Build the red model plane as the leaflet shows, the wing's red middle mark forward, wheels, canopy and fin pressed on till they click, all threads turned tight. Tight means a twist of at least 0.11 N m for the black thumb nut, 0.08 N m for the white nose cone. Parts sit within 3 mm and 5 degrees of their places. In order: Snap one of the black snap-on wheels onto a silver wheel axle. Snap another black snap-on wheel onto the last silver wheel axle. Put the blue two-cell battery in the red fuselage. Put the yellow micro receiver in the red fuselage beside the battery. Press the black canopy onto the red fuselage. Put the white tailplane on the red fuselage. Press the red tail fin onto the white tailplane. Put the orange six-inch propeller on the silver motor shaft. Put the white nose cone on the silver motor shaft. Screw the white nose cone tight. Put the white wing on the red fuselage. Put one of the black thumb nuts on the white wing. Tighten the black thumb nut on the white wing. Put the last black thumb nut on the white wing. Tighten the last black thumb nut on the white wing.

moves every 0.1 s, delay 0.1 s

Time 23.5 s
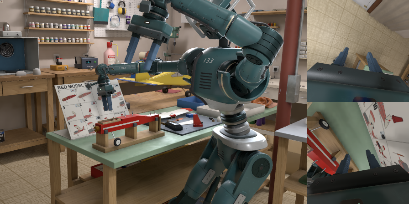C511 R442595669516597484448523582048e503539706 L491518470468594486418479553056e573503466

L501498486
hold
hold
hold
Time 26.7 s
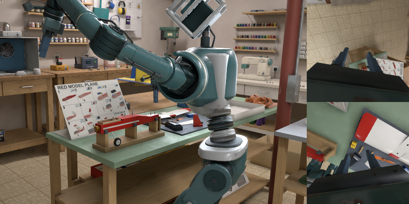C511 R506594725502598478510522597048e574538709 L406516531465594508466480592056e470503481

R543508533504488503500
R545510534504486503500
R545510534505485503500
R545511533505485502500
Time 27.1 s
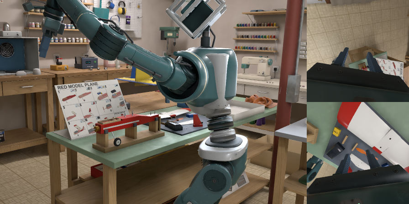C511 R525597740501599484490516598048e586536708 L406516531465593508466480592056e470503481

R545513533505485502500
R544514533505485502500
R545516533505485502500
R543517532505485501500
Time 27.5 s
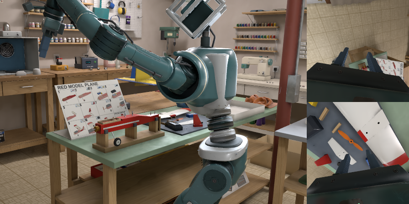C511 R545603755500600492468508594048e595535705 L406516531465594508466480592056e470503481

R542518531505486501500
R537519528504488501500
R527518520503491500500
R515515511502494500500
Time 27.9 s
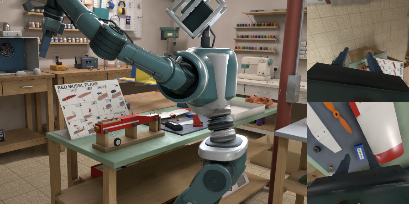C511 R561611767500600498452502587048e597535705 L406516531465593508466480592056e470503481

R507508505
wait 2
R500500500
hold
R500504501
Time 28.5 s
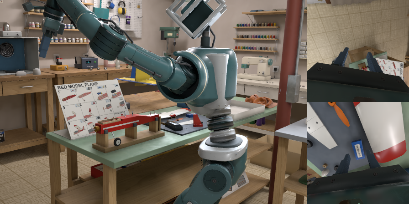C511 R565615770500600500447500585048e596536705 L406516531465594508466480592056e470503481

R500512502
R500516502500499500500
R500515501
R500511500
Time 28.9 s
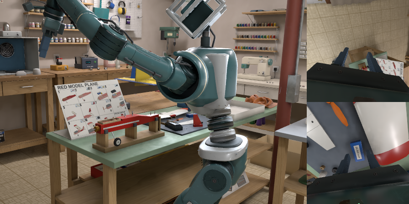C511 R565619771500600500446500584048e594538706 L406516531465594508466480592056e470503481

R500510500
R500507500
hold
R500501500
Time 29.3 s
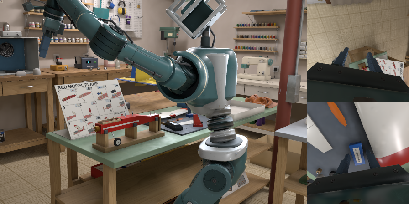C511 R565623771500600500446500584048e592540706 L406516531465594508466480592056e470503481

R500500500500500500460
R500500500500500500460
R500500500500500500460
R500500500500500500466
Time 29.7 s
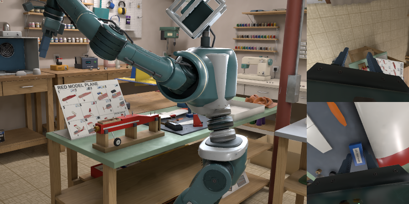C511 R565624771500600500446500584034e592540706 L406516531465594508466480592056e470503481

hold
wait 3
R497490496
R492480490
R483476476500499500500
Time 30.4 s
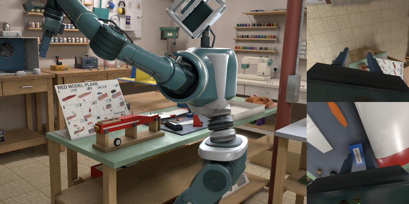C511 R565623770500600500446500584033e593539706 L406516531465594508466480592056e470503481

R473477463500498500500
R469479457500498500500
R467480455
R466482454499498500500
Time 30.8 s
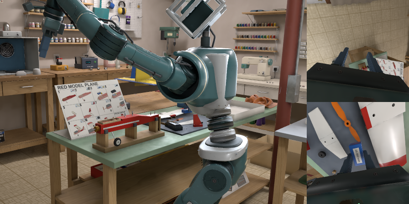C511 R554612756500600501444499583033e603532703 L406516531465594508466480592056e470503481

R465483454
R464483454499498500500
R464484454500498500500
R465485455500498500500
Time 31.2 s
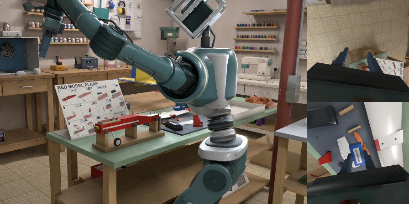C511 R539604735500600500442500582033e605530702 L406516531465594508466480592056e470503481

R465485454499498500500
R465485455499497500500
R465485454500497500500
R465486454500498500500e469508510
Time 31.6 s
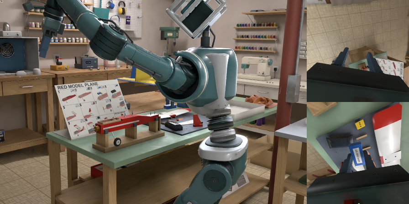C511 R524597715500600500439500579033e598533704 L406516531465594508466480592056e470503481

R465486454499498499500e463506510
R464486455499497499500
R464487454500497500500
R465488454500498500500
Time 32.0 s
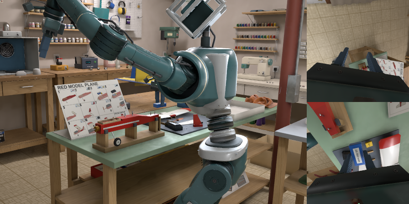C511 R508590694501600500436500577033e582537708 L406516531465594508466480592056e470503481

R465488454500498500500
R464488454499498500500
R464488454499498500500
R464489453500498500500e444498486
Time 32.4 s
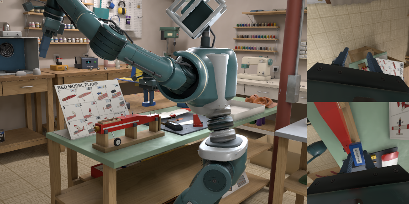C511 R493585674501600500434501575033e560540708 L406516531465594508466480592056e470503481

R464490453500498500500
R464491453500497500500
R464492453
R464493453499498501500e454492470
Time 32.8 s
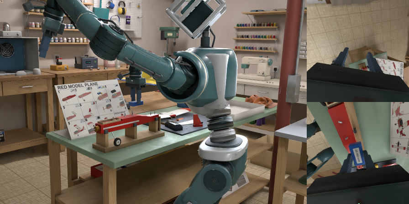C511 R477580653502600500431501572033e535539699 L406516531465593508466480592056e470503481

R464496453499498501500e456485466
R464498454500498501500e459488462
R464502453500498500500e462495458
R465509455
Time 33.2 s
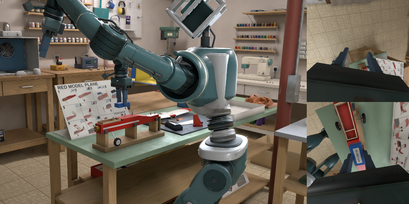C511 R464578634502600500429501571033e515535684 L406516531465593508466480592056e470502480

R468515460
R478518473
R489518486
R496512495
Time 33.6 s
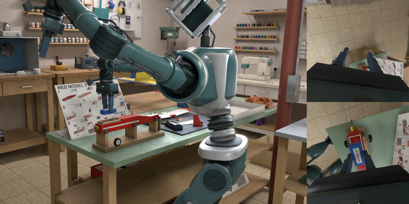C511 R449584614503600501428502570033e503536666 L405516531465594508466480592056e470502480

hold
R500501501
hold
hold
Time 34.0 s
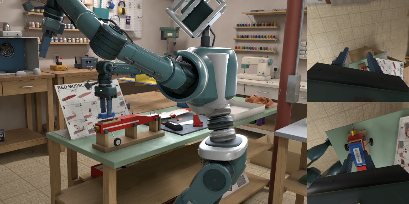C511 R448587613502600500428501570033e502538665 L406516531465593508466480592056e470502480

hold
R500502500501499504500
R500505500501499507500
R500506500501499507500
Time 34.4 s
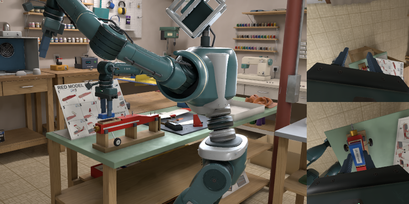C511 R448587613500600501428499569033e503538665 L406516531465594508466480592056e470502480

R500505501501500506500
R500505500500500504500
R500506500
R501504500
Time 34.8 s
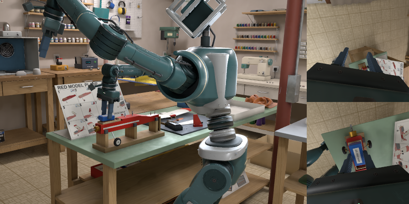C511 R448590613491600501428492569033e504539668 L406516531465594508466480592056e470502480

R502501500
R504500501
R504501501500500499500
R503501500499500497500
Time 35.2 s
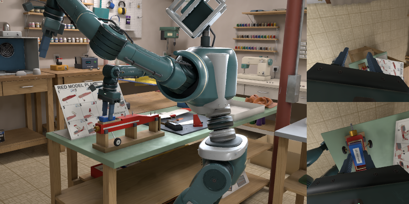C511 R449591613490600501428492569033e505540669 L406516531465594508466480592056e470502480

R502502500498500494500
R501504500498500492500
R501505500498500492500
R501503500499500495500
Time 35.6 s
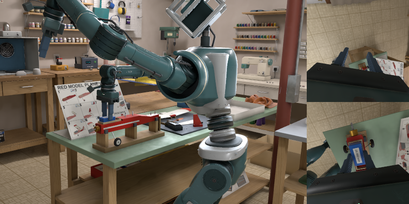C511 R449592613499600499428500569033e504540668 L406516531465594508466480592056e470502480

hold
hold
R501503500
R500504500500500499510
R500503500500500499507
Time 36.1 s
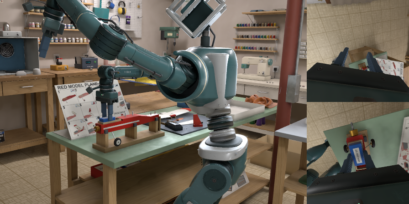C511 R449592613501600498428502569033e503541667 L406516531465594508466480592056e470502480

R500501500
hold
hold
hold
R500488500
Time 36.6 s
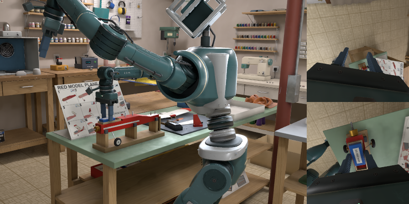C511 R449593613502600498428503569040e503541666 L406516531465594508466480592056e470502480

R502476504
R512473519
R523477536500500500503
R529485547
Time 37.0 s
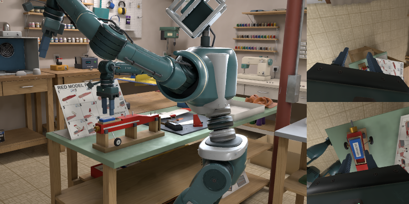C511 R451585617502600498428502569040e505537670 L406516531465594508466480592056e470502480

R531493552500499500500
R531499552
R531503552
R530507553
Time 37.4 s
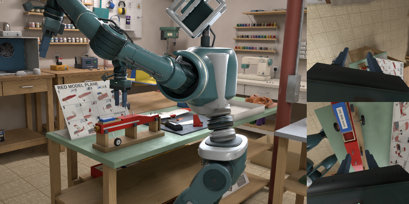C511 R463581638501600498427502568043e520536689 L406516531465594508466480592056e470502480

R529510552501499500503
R529513553
R528515551
R528517550
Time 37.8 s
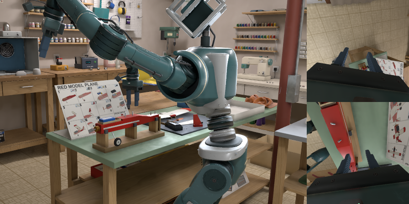C511 R475585659500600499426501568046e541538702 L406516531465594508466480592056e470502480

R528519550
R527521549501499500500
R528522549501499500503
R529524546
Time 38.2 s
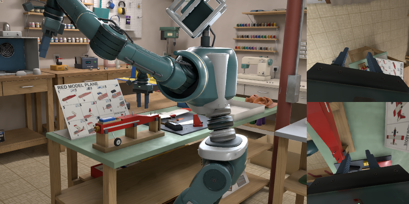C511 R488594685500600499426501567046e561540708 L406516531465594508466480592056e470502480

R529526546
R528528542
R527530536501499500500
R518528522
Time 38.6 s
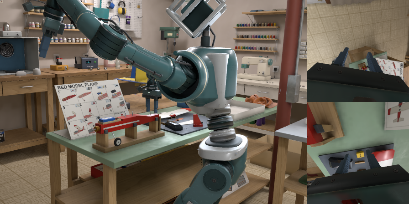C511 R501605705500600499426501567049e576540709 L406516531465594508466480592056e470502480

R509523511
R503513504
hold
hold
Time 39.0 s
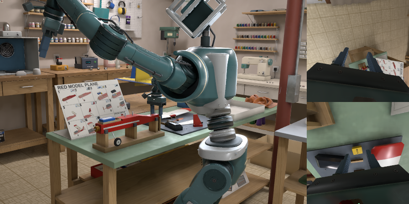C511 R506615711500600500425500566049e579542708 L406516531465594508466480592056e470502480

hold
hold
R501507499500501501500
R501513499
R502514500
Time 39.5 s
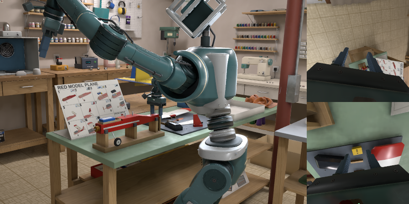C511 R506616711500600500426499567049e579542708 L406516531465594508466480592056e470502480

R500511500
R500510500
R500508500
R500505500
